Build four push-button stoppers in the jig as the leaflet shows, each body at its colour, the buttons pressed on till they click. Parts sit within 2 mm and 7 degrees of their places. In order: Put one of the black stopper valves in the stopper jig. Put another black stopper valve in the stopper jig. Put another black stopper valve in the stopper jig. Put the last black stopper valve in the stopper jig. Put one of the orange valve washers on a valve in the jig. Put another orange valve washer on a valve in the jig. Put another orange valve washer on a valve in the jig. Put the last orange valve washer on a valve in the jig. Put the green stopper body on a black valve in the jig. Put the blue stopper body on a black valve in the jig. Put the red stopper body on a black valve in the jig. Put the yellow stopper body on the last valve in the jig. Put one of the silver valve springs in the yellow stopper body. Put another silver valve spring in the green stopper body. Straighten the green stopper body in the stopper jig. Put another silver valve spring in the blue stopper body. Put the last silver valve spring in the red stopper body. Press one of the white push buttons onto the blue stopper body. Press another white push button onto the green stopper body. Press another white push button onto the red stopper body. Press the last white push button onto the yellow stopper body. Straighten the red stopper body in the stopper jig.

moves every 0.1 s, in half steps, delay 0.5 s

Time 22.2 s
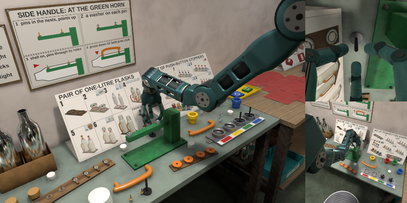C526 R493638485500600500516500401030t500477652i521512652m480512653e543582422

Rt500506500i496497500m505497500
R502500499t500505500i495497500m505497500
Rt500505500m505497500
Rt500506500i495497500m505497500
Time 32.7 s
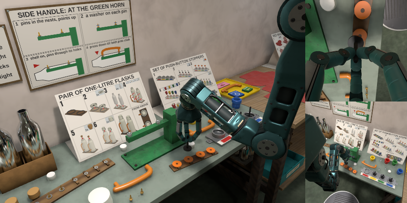C526 R532634440499600500501500400003t500490652i508505652m492505652e581603386

R576502574502514499500
R573506569502514499500
R554514552502512499500
R533520534
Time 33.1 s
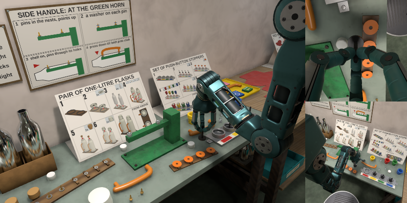C526 R550634456499600500490500400003t500490652i508505652m492505652e581602389

R516514516502502499500
hold
hold
hold
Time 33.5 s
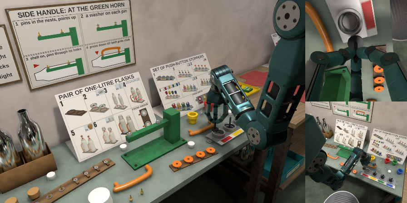C526 R565634470499600499481499402003t500490652i508505652m492505652e580602395

R499516498
R496532497
R496532497
R499522498
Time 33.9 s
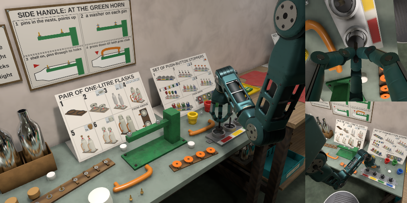C526 R569637475500600500478500402003t500490652i508505652m492505652e581601397

R499518498
R500516500
hold
R500502500
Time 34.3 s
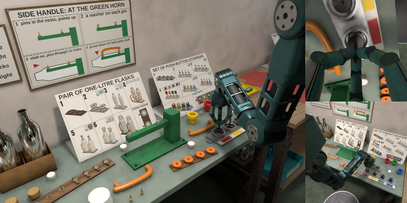C526 R569641474500600500478500402003t500490652i508505652m492505652e581602396

hold
hold
Rt500504498i495497497m505497497
Rt500500499i499500500m501500500
